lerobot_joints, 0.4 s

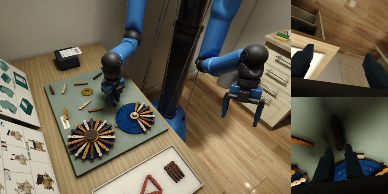R joints -25 13 94 0 -107 -57, 471 -34 57, 0 0 -100, -99 14 0, 23. L joints 45 -4 140 0 -112 -45, 325 461 201, 29 29 -91, -4 96 29, 94. Torso joints 723. Base. Camera 873 402 693, -59 -38 -72, -61 79 8
{"right_j1.pos": -24.9, "right_j2.pos": 13.0, "right_j3.pos": 94.3, "right_j4.pos": 0.0, "right_j5.pos": -107.3, "right_j6.pos": -57.1, "right_grip.pos": 25, "left_j1.pos": 44.9, "left_j2.pos": -4.5, "left_j3.pos": 140.4, "left_j4.pos": -0.1, "left_j5.pos": -112.0, "left_j6.pos": -45.1, "left_grip.pos": 100, "t1.pos": 723.1, "forward.pos": 0.0, "left.pos": 0.0, "turn_left.pos": 0.0}

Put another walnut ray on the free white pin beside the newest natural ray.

{"right_j1.pos": -25.0, "right_j2.pos": 12.8, "right_j3.pos": 93.8, "right_j4.pos": 0.0, "right_j5.pos": -106.7, "right_j6.pos": -57.0, "right_grip.pos": 25, "left_j1.pos": 45.0, "left_j2.pos": -4.5, "left_j3.pos": 140.4, "left_j4.pos": -0.1, "left_j5.pos": -112.0, "left_j6.pos": -45.1, "left_grip.pos": 100, "t1.pos": 723.1, "forward.pos": -0.1, "left.pos": -0.1, "turn_left.pos": 0.0}
